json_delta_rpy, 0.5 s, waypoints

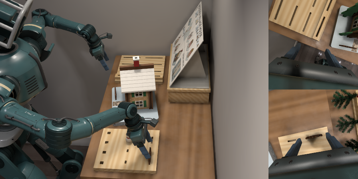R 598 -141 85, 35 -1 -94, 1 -100 1, 84. L 324 437 114, 34 6 -94, 17 -98 0, 84. Base. Camera 739 -1220 1202, -13 79 -60, 99 12 -6

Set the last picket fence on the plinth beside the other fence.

{"right": {"position": {"x": 0.4, "y": -1.0, "z": -44.3}, "rotation": {"roll": 0.9, "pitch": 0.3, "yaw": 0.0}}, "left": {"position": {"x": 0.0, "y": -0.1, "z": 0.0}}}
